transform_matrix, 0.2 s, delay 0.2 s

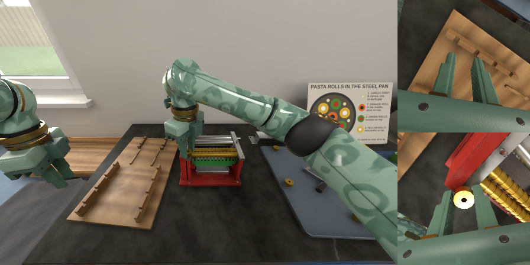R 480 30 1068, 0 0 -100, 80 -60 0, 25. L 389 342 1060, 0 1 -100, 97 26 0, 22. Base. Head -1 34. Camera 172 -1 1349, 82 -1 -57, -1 -100 0
right matrix: 0.600 0.800 -0.004 0.480 0.800 -0.600 -0.001 0.030 -0.003 -0.003 -1.000 1.068; gripper: 0.025
left matrix: -0.260 0.966 -0.004 0.389 0.966 0.260 0.009 0.342 0.010 -0.002 -1.000 1.060; gripper: 0.022
base: 0.000 0.000 0.000
head: -0.011 0.600

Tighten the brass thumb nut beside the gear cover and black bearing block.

right matrix: 0.996 0.087 -0.001 0.480 0.087 -0.996 0.004 0.031 0.000 -0.004 -1.000 1.068; gripper: 0.013
left matrix: -0.260 0.966 -0.004 0.389 0.966 0.260 0.009 0.342 0.009 -0.001 -1.000 1.060
